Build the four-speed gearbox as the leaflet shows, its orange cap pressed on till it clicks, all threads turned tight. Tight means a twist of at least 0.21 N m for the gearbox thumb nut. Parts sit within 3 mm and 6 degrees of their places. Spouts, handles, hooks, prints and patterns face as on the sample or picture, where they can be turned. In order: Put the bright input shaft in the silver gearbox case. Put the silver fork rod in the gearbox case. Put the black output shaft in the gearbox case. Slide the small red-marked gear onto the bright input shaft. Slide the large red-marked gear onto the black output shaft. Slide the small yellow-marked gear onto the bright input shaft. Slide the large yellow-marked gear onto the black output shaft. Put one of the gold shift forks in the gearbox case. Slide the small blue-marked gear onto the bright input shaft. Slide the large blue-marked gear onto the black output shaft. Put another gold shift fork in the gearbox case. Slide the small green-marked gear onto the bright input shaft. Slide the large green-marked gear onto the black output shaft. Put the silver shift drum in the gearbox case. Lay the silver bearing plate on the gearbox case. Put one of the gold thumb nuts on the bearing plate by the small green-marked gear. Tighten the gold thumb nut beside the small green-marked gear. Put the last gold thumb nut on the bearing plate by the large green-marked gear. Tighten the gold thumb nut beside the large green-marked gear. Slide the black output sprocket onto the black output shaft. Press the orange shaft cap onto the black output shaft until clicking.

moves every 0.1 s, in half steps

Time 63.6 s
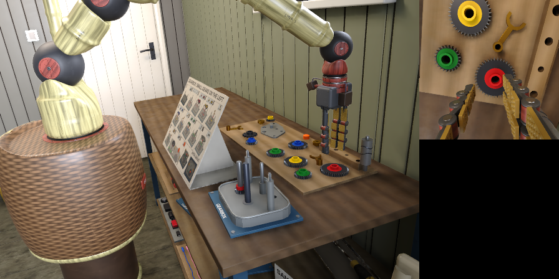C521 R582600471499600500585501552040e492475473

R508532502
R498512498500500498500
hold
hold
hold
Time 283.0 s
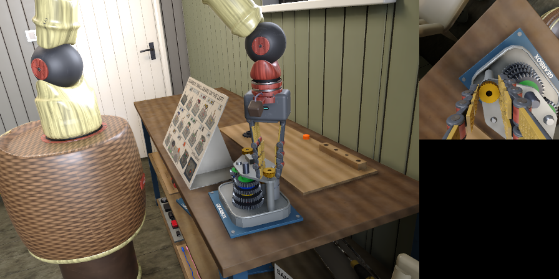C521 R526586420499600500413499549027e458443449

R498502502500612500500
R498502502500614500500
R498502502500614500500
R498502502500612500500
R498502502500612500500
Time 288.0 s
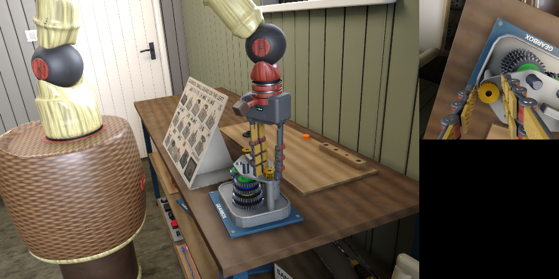C521 R526587420499600500427499568036e458443449

R498496502500394498500
R498496502500394500500
R498496502500394500500
R498496502500392500500
R498496500500392500500
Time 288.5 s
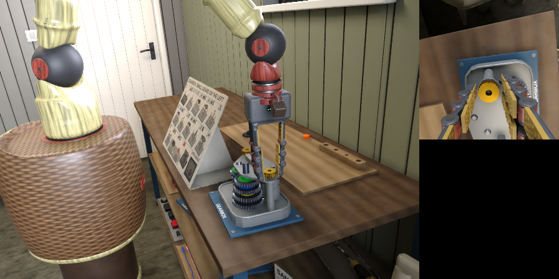C521 R526587420499600500403499475036e458443449

R498496500500394500500
R498496502500402500485
R498496502500438498500
R498496502500476498500
hold
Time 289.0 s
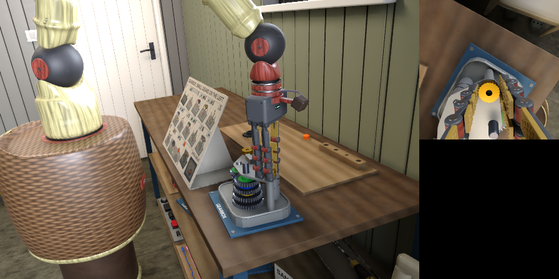C521 R526587420500600500433500426028e457443449

hold
hold
hold
hold
R498496502500544500490
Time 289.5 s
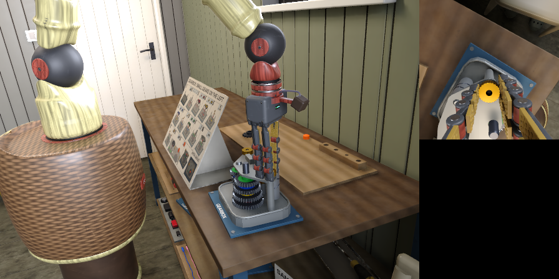C521 R526587420500600500430500429027e457443449

R498498502500588500500
R498498502500606500500
R498498502500606500500
R498496502500606500500
R496496502500608500500
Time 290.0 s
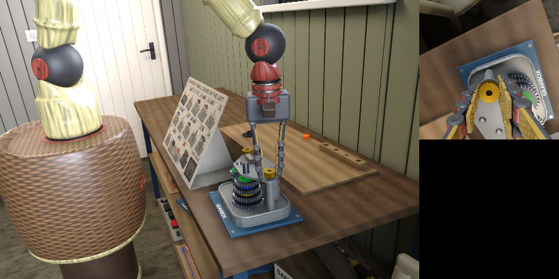C521 R526587420499600500402499519027e458443449

R496496502500608500500
R498496502500606500500
R498496502500606500500
R498496502500608500500
R498496502500608500500
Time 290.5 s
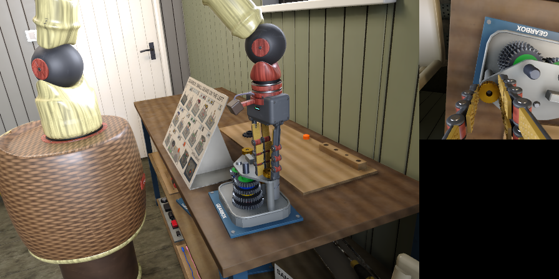C521 R526587420499600500463499593027e458443449

R498496502500606500500
R498496502500606500500
R498496502500608500500
R498496502500608500500
R498496502500606500500
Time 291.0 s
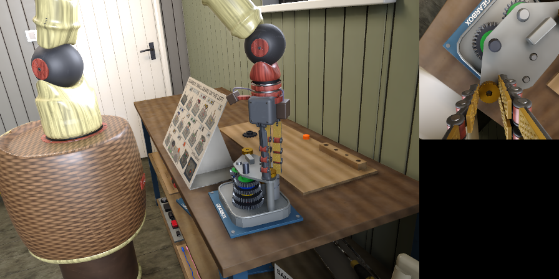C521 R526587420500600501558500581027e457443449

R498496502500606500500
R498496502500608500500
R498496502500608502500
R498496500500606502500
R498496500500606500500
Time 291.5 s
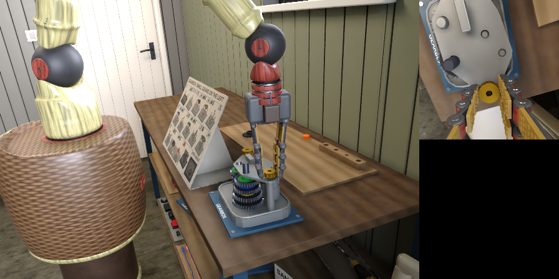C521 R526587420499600501600501495027e458443449

R498496500500606500500
R498496500500608500500
R496496500500608502500
R496496500500606502500
R496496500500606502500
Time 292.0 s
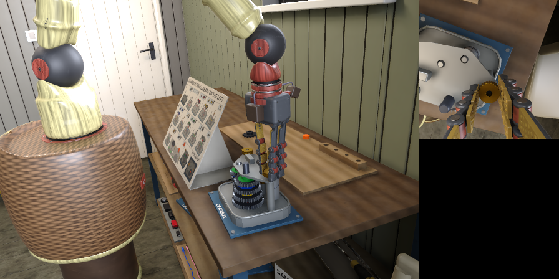C521 R526587420500600501550501413027e458443449

R496496500500608502500
R496496502500600502500
R496496502500562502500
R496496502500522502500
hold
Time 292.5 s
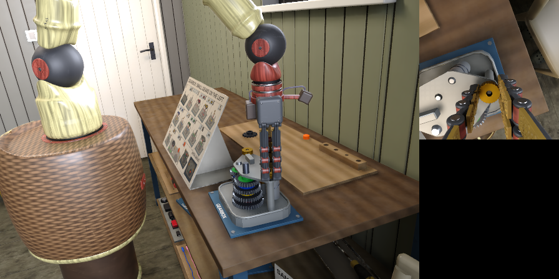C521 R526587420499600500494500400027e458443449

R496496502500500500500
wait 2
R496496500500498500510
R496496500500498500509
hold
R496496500500492500500
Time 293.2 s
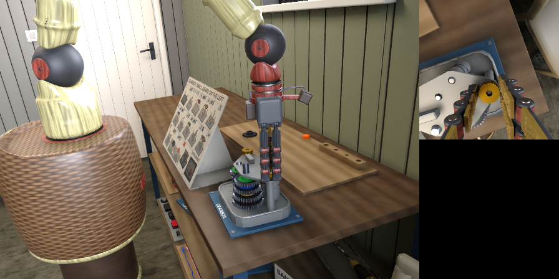C521 R526587420500600500495500400035e458443449

R496496500500454500500
R498496502500414500500
R498498502500398500500
R498498502500394500500
R498496502500394500500
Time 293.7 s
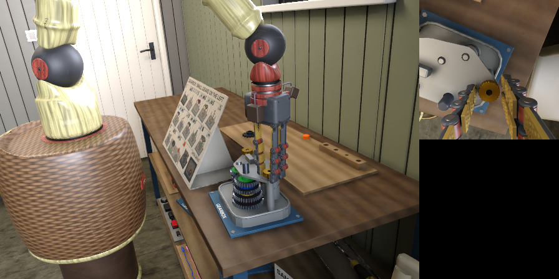C521 R526587420499600500569501428036e458443449

R498496502500394500500
R498496502500394500500
R498496502500392500500
R498496500500392500500
R498496500500394500500
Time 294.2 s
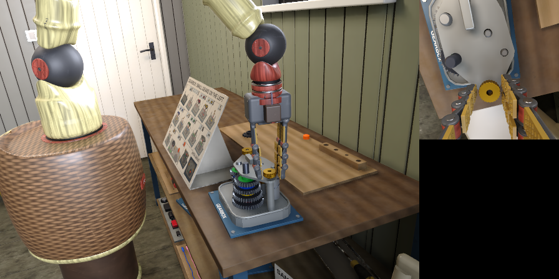C521 R526587420499600500598501520036e458443449

R498496502500394500500
R498496502500394500500
R498496502500394500500
R498496502502394500500
R498496502502394500500
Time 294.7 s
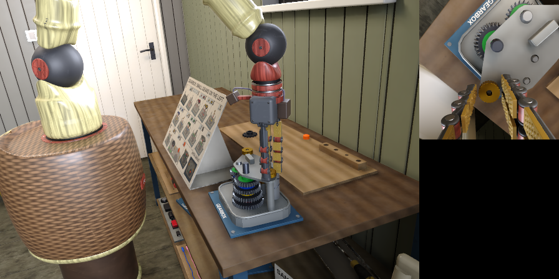C521 R526587420499600501537500593036e458443449

R498496500500394498500
R498496500500392498500
R498496502500392500500
R498498502500394500500
R498498502500394500500
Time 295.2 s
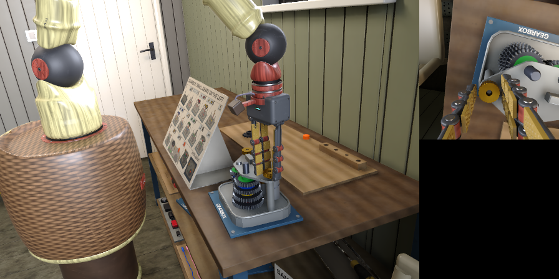C521 R526587420499600501442499581036e458443449

R498496500500394498500
R498496500500394498500
R496496502500394500500
R498496502500394500500
R498496502500394498500
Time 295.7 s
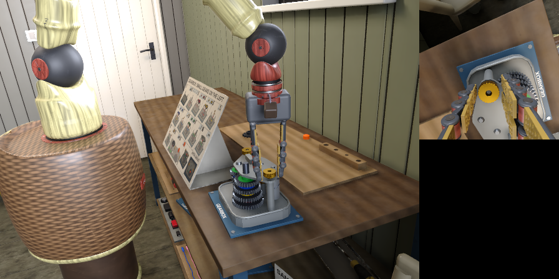C521 R526587420499600501400499496036e458443449

R498496502500392498500
R498496502500392500500
R498496502500400500485
R498496502500438500500
R498496502500478500500
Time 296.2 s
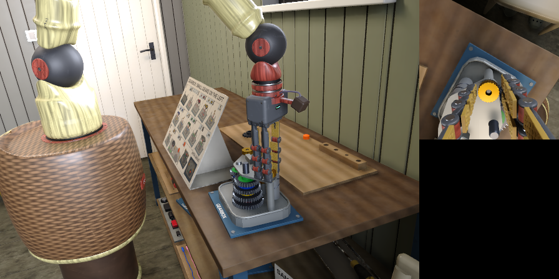C521 R526587420499600501432500426036e458443449

R498496500500496498500
hold
hold
R496496500
hold
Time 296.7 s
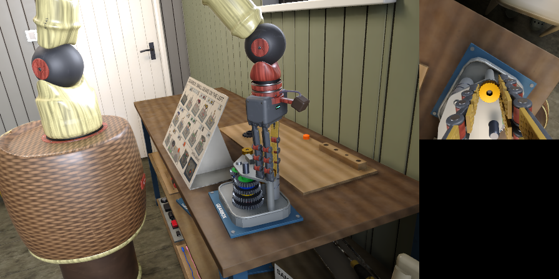C521 R526587420500600501433500426027e457443449

hold
R496496500500544502490
R496496500500588502500
R496496500498606500500
R496496500498608500500
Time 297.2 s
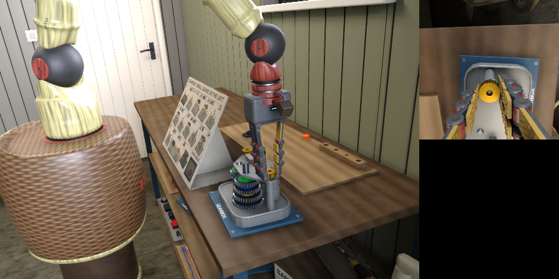C521 R526587420500600500402500478027e457443449

R496496500500608502500
R496496500500608502500
R496496502500608502500
R496496502500608502500
R496496502500608502500
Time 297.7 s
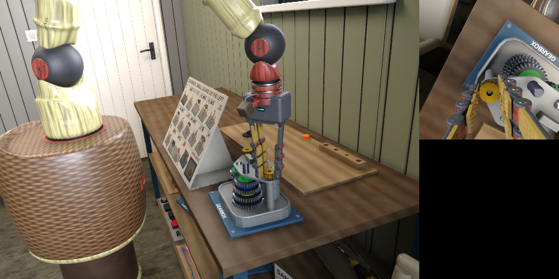C521 R526587420500600500429500571027e457443449

R496496502500608502500
R496496502500608500500
R498496502500606500500
R498496502502606500500
R498496502500608500500
